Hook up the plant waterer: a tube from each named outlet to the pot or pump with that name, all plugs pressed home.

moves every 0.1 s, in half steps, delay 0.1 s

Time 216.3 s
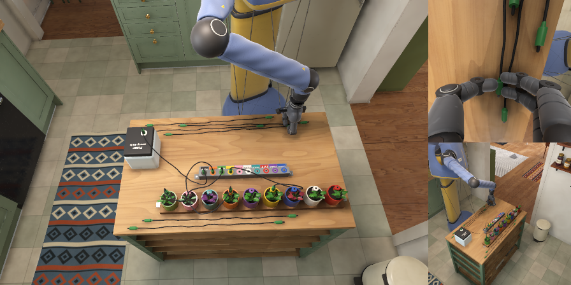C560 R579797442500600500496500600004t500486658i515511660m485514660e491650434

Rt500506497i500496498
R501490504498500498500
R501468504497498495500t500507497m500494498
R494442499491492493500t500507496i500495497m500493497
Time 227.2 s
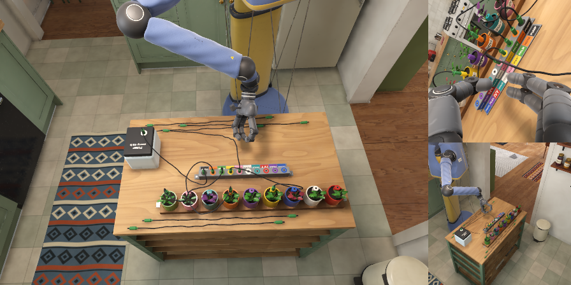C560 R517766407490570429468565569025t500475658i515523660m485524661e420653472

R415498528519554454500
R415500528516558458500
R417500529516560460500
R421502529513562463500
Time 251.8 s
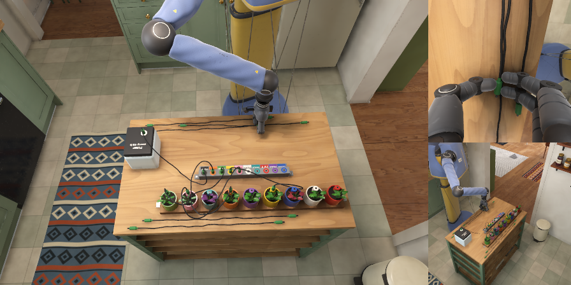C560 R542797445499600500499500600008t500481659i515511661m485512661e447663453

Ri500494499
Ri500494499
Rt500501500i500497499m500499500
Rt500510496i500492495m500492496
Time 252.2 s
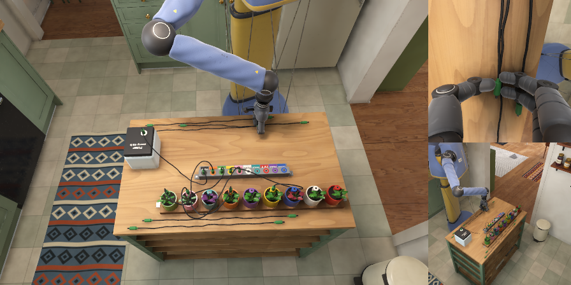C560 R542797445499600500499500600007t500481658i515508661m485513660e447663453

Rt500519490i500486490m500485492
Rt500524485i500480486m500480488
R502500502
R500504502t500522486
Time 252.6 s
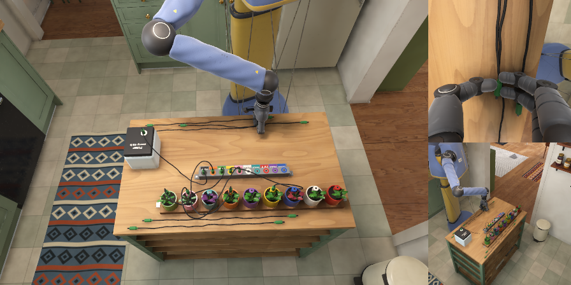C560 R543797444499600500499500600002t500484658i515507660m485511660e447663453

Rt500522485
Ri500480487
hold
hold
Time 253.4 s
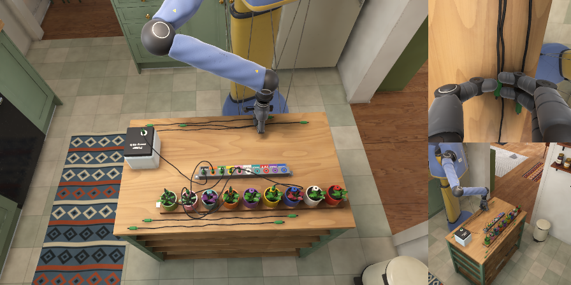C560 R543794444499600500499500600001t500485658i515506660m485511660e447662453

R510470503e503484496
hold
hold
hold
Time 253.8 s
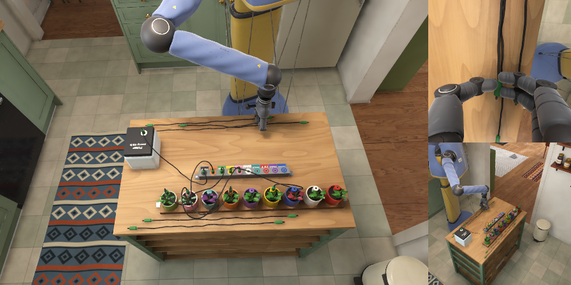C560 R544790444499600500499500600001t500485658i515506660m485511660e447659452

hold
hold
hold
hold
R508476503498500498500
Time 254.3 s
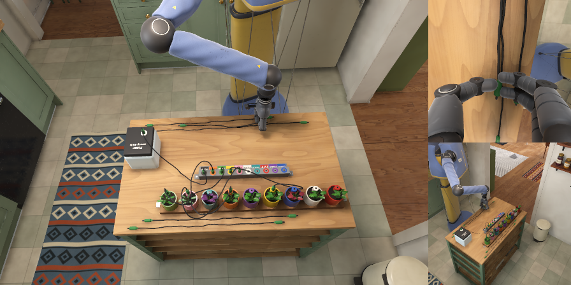C560 R544791444499600500499500600001t500485658i515506660m485511660e448659452

R518452503497498495500
R540436506493492491500
R563432509490482488500
R587434512484464484500
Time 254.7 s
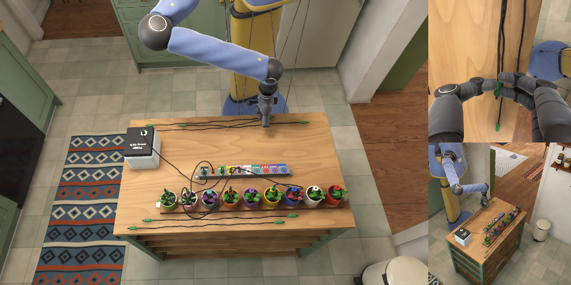C560 R550780445505600496494504600001t500485658i515506660m485511660e447655452

R602444510477450481500e511488492
R593454497468444483500
R572464478459442488500
R534480446452444499500
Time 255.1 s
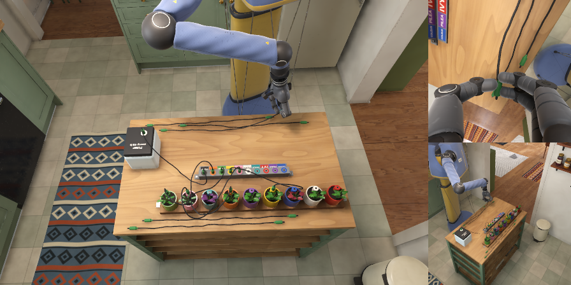C560 R570769444520596481460526588001t500485658i515506660m485511660e451654449

R497490419446452509500
R469496403445462516500e458508526
R452498398446470525500t500523484i500480487m500480488e460508525
R439500401449478531500e469510522
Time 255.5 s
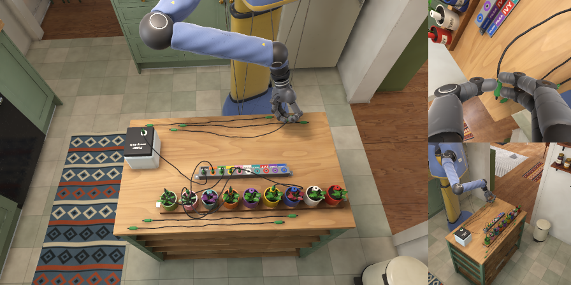C560 R569767425523586453431548554001t500485658i515506660m485511660e445655453

R431502405451486535500e475508517
R424504412452494540500e491510509
R419502418452504542500e507510497
R415504427447512545500e531512480
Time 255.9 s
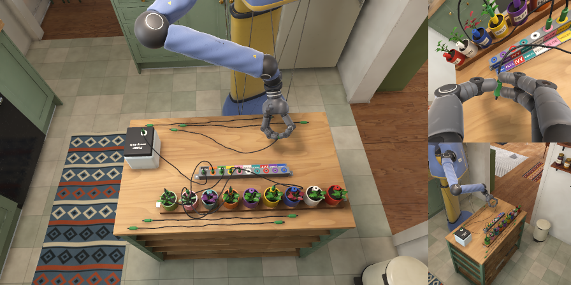C560 R553767403507568427414542531001t500485658i515506661m485511660e444657454

R414506437445516547500e561508466
R415514444444516553500e583518459
R419518446448514555500
R434530454458514551500
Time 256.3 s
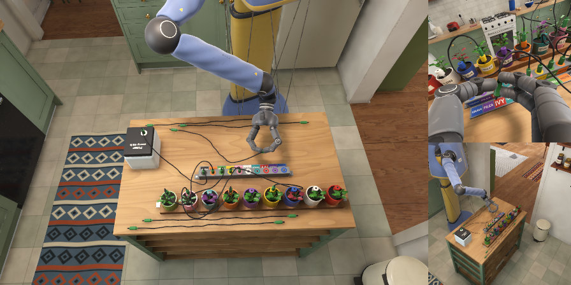C560 R534769388480533408406520528001t500485658i515506660m485511660e459661446

R449538460466512544500
R465538473475510531500
R484530482486506516500
R495516493493504507500
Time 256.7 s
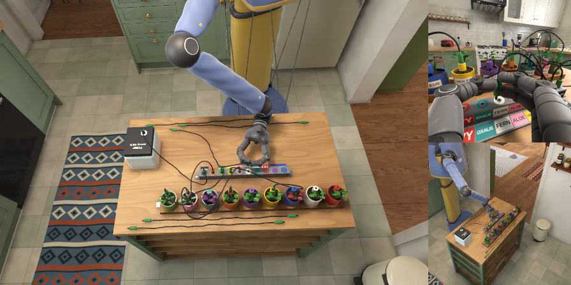C560 R524776380468506405405501532001t500485658i515506660m485511660e469673444

R498502500
hold
hold
hold
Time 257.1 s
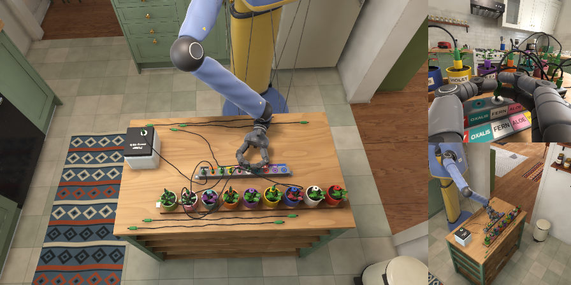C560 R524777379467503406406500533001t500485658i515506660m485511660e470675444

hold
hold
hold
hold
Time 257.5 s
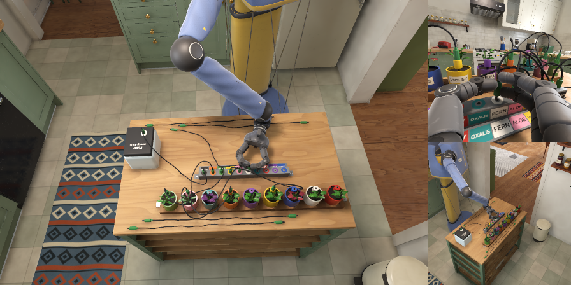C560 R524778379467503406406500533001t500484658i515506660m485510660e470675444

hold
hold
hold
hold
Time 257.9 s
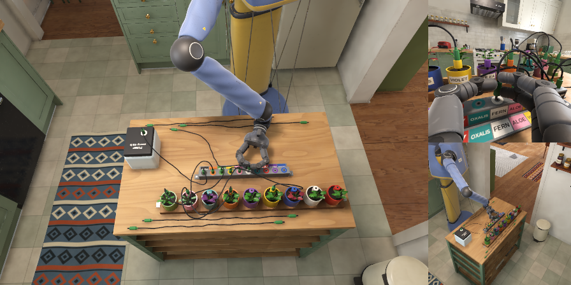C560 R524778379467503406406500533001t500484659i515505660m485510660e470675444

hold
R495494493
R492496485
R495500489
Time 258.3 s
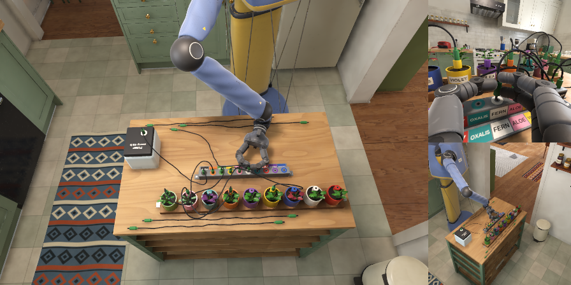C560 R523777378467503406406500533001t500484659i515505660m485510660e470673444

R500506498
hold
R500500502
R499498510
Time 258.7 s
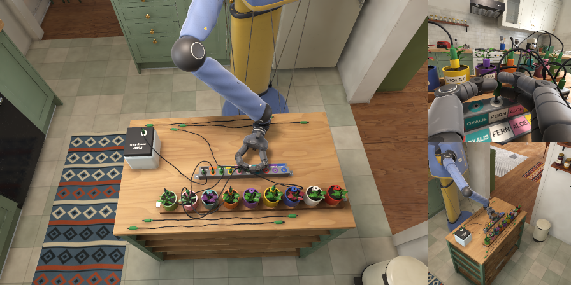C560 R523779377467503406406500533001t500484659i515505660m485510660e471674444

R497498518
R499496522
R501496522
R502496514
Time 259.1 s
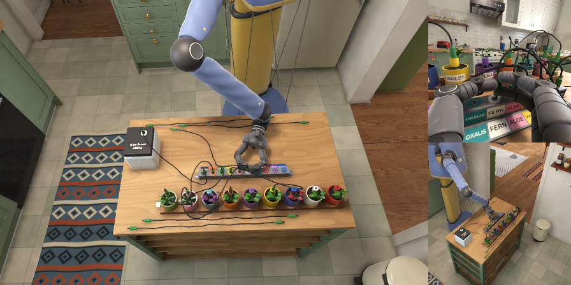C560 R522779380467503406406500533001t500484659i515505660m485510660e469675444

hold
R501494494
R502492486
R502488486
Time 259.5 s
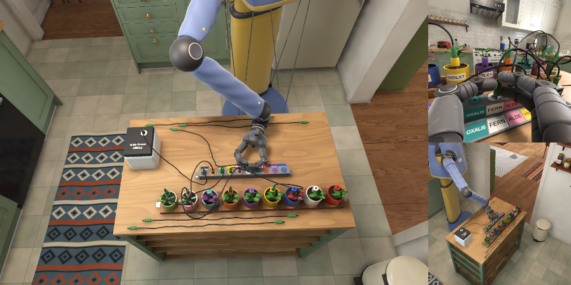C560 R522778379467503406406500533001t500484659i515505660m485510660e470674444

R503488490
R503490496
hold
hold
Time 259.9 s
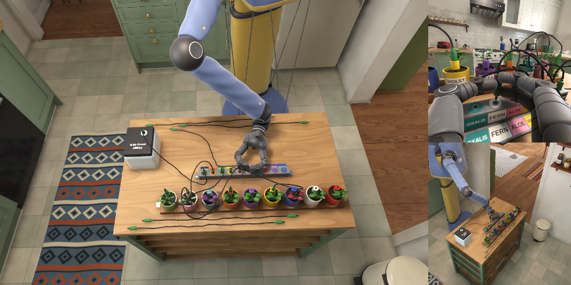C560 R522777377467503406406500533001t500484659i515505660m485510660e470673444

hold
hold
R505498505499500508500
R507502505498500516500
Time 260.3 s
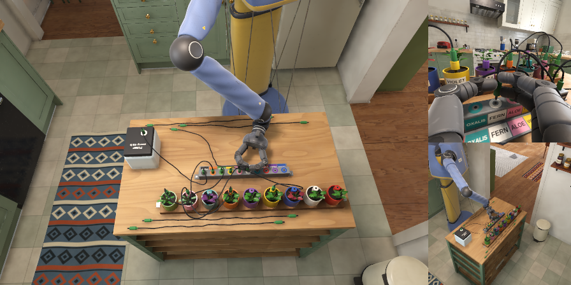C560 R523777377467503406406499533001t500484659i515505660m485510660e470674444

R507506505
R503510505497498504500
R501508504
R499506504500500500500
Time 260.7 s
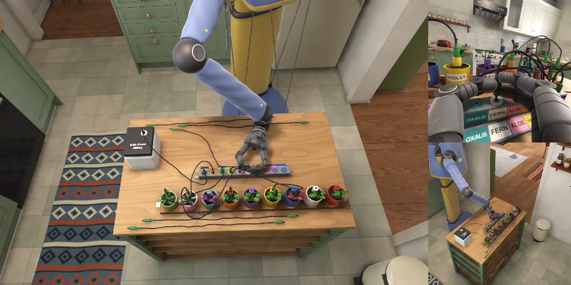C560 R523779378467499405406493533001t500484659i515505660m485511660e473677444

hold
R501500504
hold
hold
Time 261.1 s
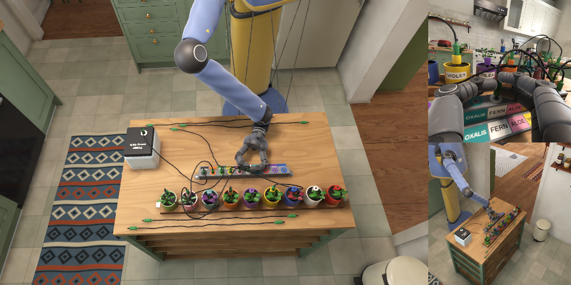C560 R523780378467500406406493533001t500484659i515505660m485511660e473677444

hold
hold
hold
hold
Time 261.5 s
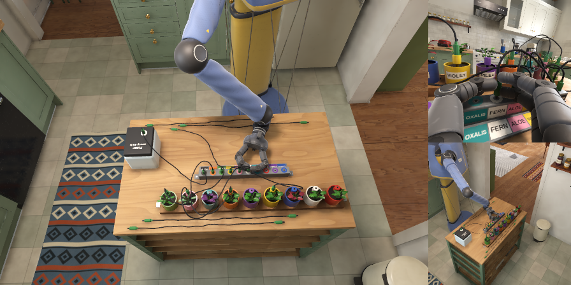C560 R523780378467500406406493533001t500484659i515505660m485511660e473677444

hold
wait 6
R503500507
R505502509
R505502509t500525483i500480487m500479487
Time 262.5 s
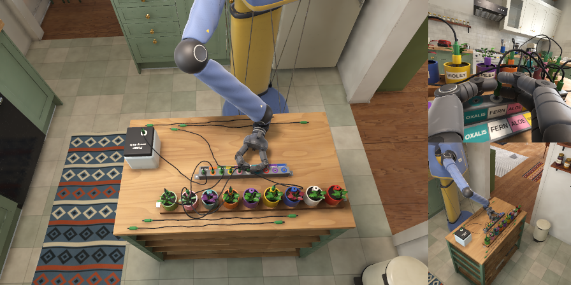C560 R524780378467499406406493533001t500484659i515505660m485511660e473677444

hold
hold
hold
R501512506
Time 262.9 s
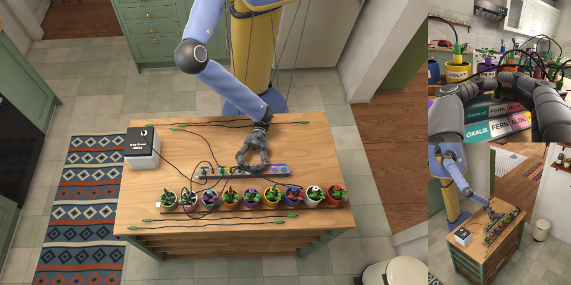C560 R524780378467499406406493533001t500485660i515505661m485511661e473678444

R501522506
R501526506
R501528506t500525481i500479485m500477486
R501528506
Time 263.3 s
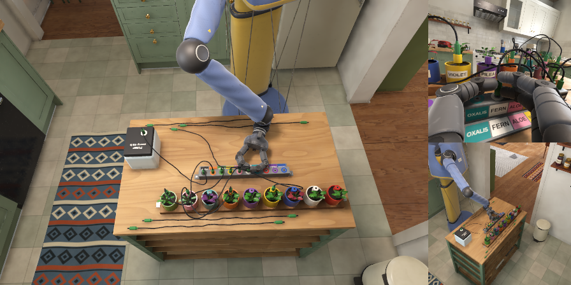C560 R524781378467498406406494533001t500485660i515505661m485511661e475679444

R501526508
R501516508e506502499
R501508508
R501506506
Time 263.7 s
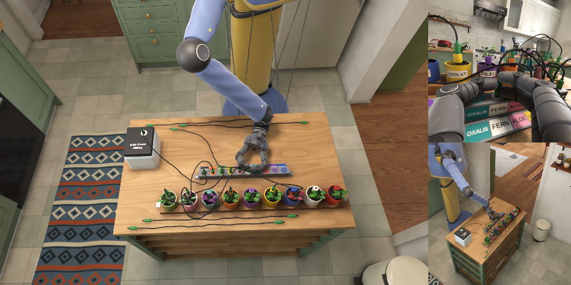C560 R524781378467499406406494533001t500485660i515505661m485511661e475678443

hold
hold
R501516506
R501526506
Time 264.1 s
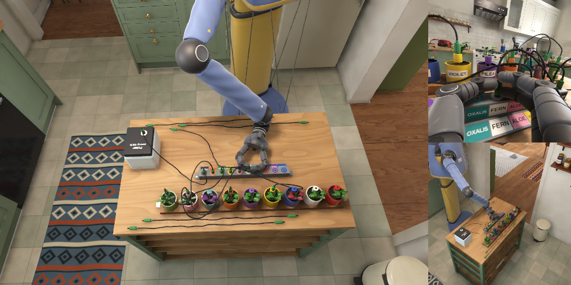C560 R524781378467499406406494533001t500485660i515505661m485511662e475678443

R501532506
R501536506
hold
R499534508
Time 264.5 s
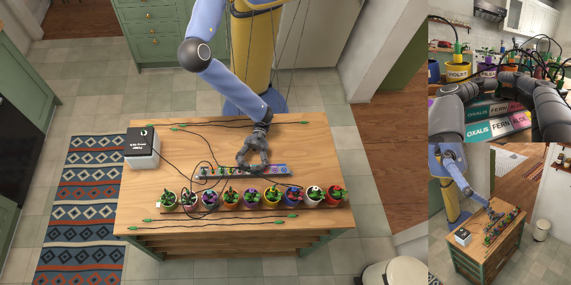C560 R524781378467498406406494533001t500485660i515506661m485512662e476678443

R499520508
R499508508
R501506506
R501504506
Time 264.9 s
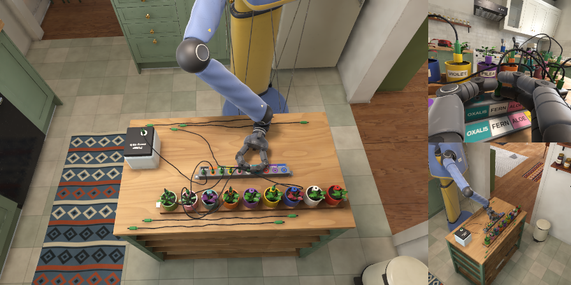C560 R524781378467500406406493533001t500485660i515505661m485512662e474678443

hold
hold
R501494504
hold
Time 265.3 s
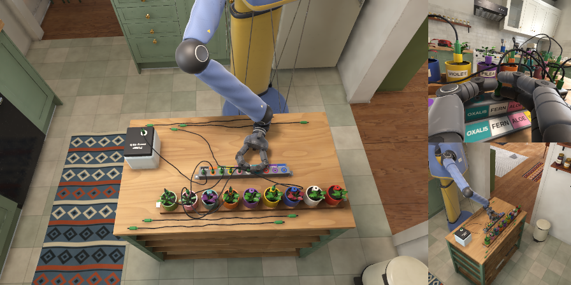C560 R524781378467500406406493533000t500485660i515505661m485511662e474678444

hold
hold
R501498504t500524482i500480486m500479486
R501502504t500514490i500492493m500489492
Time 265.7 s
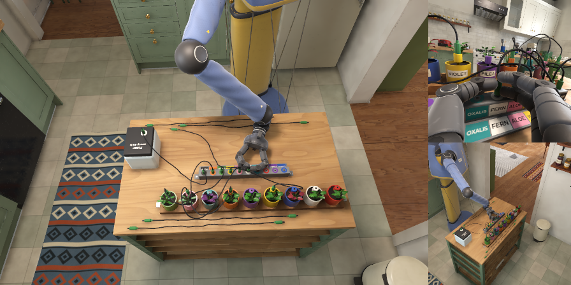C560 R524781378467499406406493533001t500485660i515505661m485511662e474678444

R501506504t500499498i500508498m500504497
Rt500492498i500516499m500511498
Rt500490499i500517499m500511499
Rt500491500i500514500m500510500
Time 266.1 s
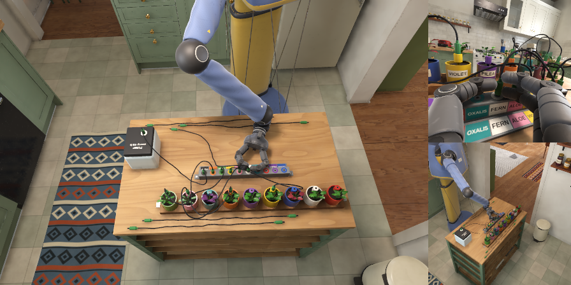C560 R524782379467500406406493533016t500479658i515518660m485519660e474678444

Rt500496500i500505500m500504500
R501496504t500499500m500501500
Rt500501500i500498500m500499500
hold
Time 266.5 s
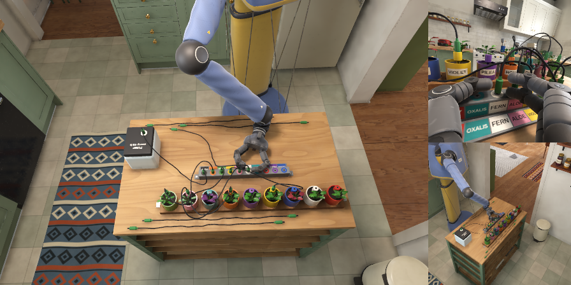C560 R524782379467500406406493533025t500476658i515523660m485523660e474678444

hold
hold
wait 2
R502494502504500513500
R502490500509500525500t500505498i500496499m500496499
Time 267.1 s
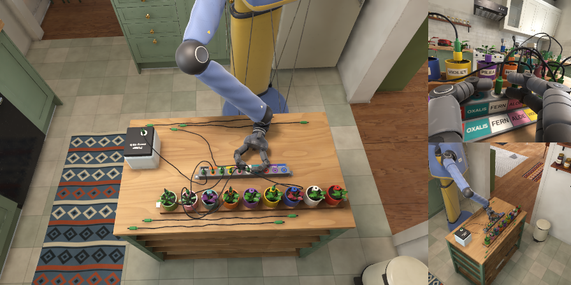C560 R524782379467500406406489533023t500476658i515522660m485522660e474678444

R502488500510500532500t500502499i500498499m500498499
R502490500510500530500t500507497i500494498m500494498
R502492500506500517500t500501500i500499500m500499500
Rt500498501i500501501m500501501
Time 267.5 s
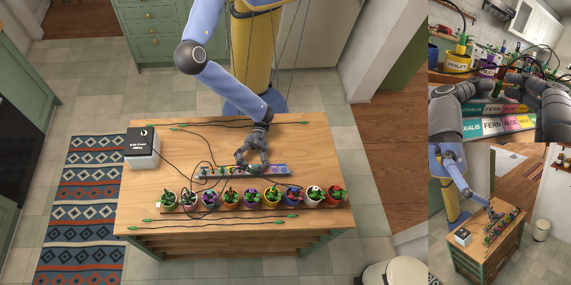C560 R524780378467500406410470531014t500482656i515518658m485518658e472680445

Rt500496503
Rt500501502i500497501m500497501
Rt500504501
Rt500506500
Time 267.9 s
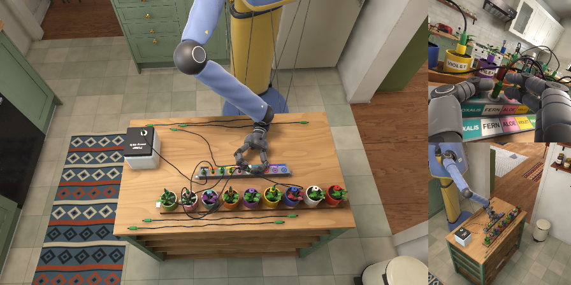C560 R524780378467500405410470531014t500481659i515517660m485518660e472679445

Rt500505500i500495500m500495500
Rt500504500i500495500m500495500
Rt500498500i500495500
Ri500494499m500495500
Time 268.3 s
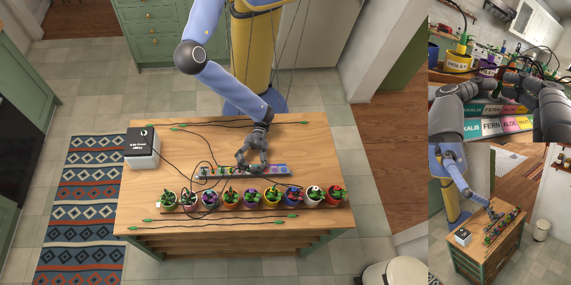C560 R524780378467500406410470531007t500484660i515514661m485513660e472679445

Ri500494499m500495500
Ri500494499m500495500
Ri500494499m500501500
Ri500494499
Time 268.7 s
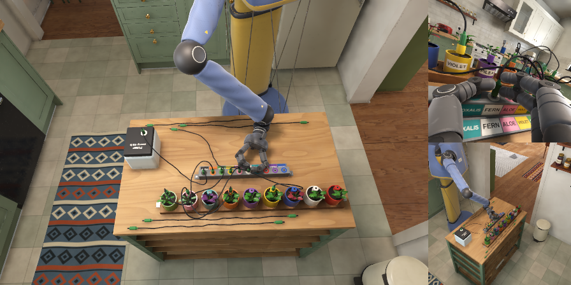C560 R524780378467500406410470531006t500481659i515510661m485510660e472679445

Ri500493499
Rt500505497i500496497m500497498
Rm500496499
Rt500505498i500497497m500496499
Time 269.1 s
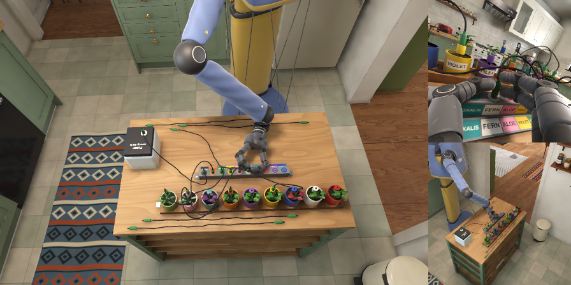C560 R524780378467500406410470531005t500482659i515509661m485509659e472679445

hold
hold
hold
hold
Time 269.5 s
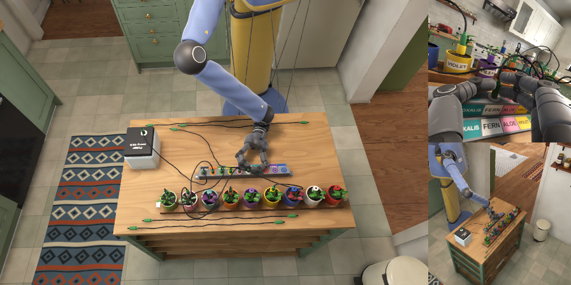C560 R524780378467500406410470531004t500482659i515509661m485509660e472679445

R502502502
R502508502
R500514502
R500520502
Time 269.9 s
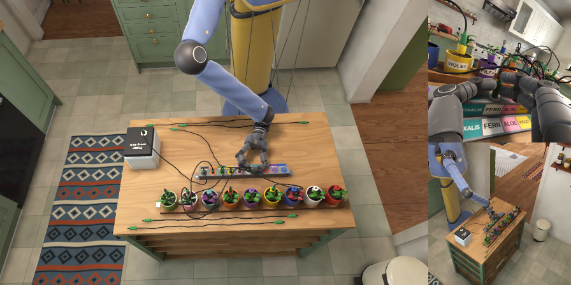C560 R525780378467500406410471531004t500483659i515509661m485510660e473680445

R500524502t500504498i500495497m500496498
R500524502
Rt500505497i500493496m500494497
hold
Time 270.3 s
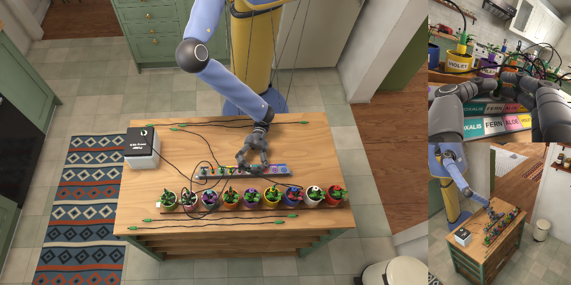C560 R525781378468501405409473531004t500484659i515511662m485511661e474679444

R499512504
R499504504t500506497i500491496m500493497
hold
R499504504t500507496i500491495m500492496
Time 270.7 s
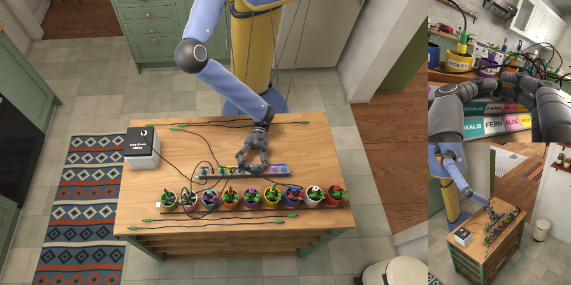C560 R525781378468502405409472530003t500484659i515510662m485511661e473679444

hold
Rt500508495i500490495m500491496
R502496502500500500500
hold
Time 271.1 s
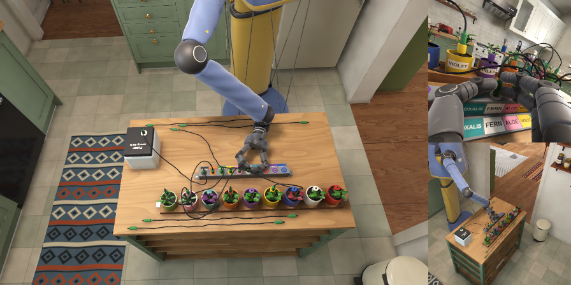C560 R525781378468503405409473530003t500484659i515510662m485511661e472678444

Rt500510494i500489494m500490495
hold
R501494504500500500500
Rt500511493i500488493m500489494
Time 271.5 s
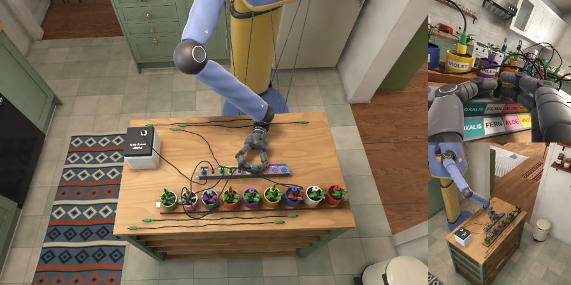C560 R525781378468503405409473530003t500484659i515509661m485510661e472678445

R502496502
Rt500513492i500488493m500488494
hold
R502500502499500504500t500511493i500490494m500491495
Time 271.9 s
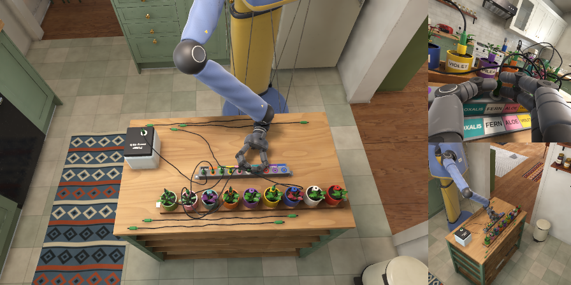C560 R525781378468502405409473530003t500484659i515509661m485510661e472678445

R499504504497502508500t500503496i500500496m500500497
R499506504499502508500t500495500i500510498m500509499
Rt500492501i500513499m500512500
Rt500491501i500512499m500512500
